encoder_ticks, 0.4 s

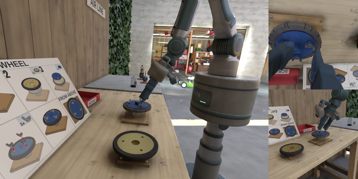R joints -16 37 124 47 -15 0, 577 101 939, 51 -6 -86, 50 84 23, 40. Torso joints 271. Base. Camera 816 672 1122, -31 -92 -24, -95 31 5
1871,2472,3462,2588,1873,2052,40,271,0,0,2048

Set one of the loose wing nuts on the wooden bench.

1948,2489,3343,2316,2185,2399,40,271,0,0,2048
